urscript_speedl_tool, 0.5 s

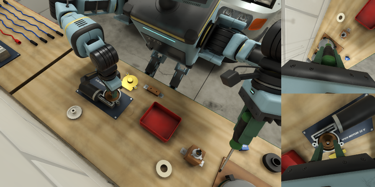R -109 581 368, -1 100 0, -64 -1 77, 34. L 249 353 116, -8 88 -47, 25 48 84, 29. Base. Camera 1494, 3 85 53, 100 -3 0

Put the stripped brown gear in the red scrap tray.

speedl(in_tool([0.001, 0.000, 0.017, 0.00, 0.00, 0.00]), a=5) # right
rq_move(177) # right
speedl(in_tool([0.000, 0.000, 0.000, 0.00, 0.00, 0.00]), a=5) # left
rq_move(254) # left
set_base([0.000, 0.000, 0.000])
